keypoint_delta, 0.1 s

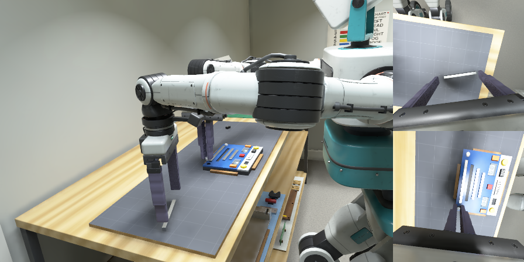R 4 352 852, 0 100 1, 91 1 -42, 10. L -93 356 608, 1 100 1, -14 1 -99, 124. Base. Camera 408, -3 31 95, 100 8 0

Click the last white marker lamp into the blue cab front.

R501501495509501494491500502 L499503497497499498496502498 B500500500
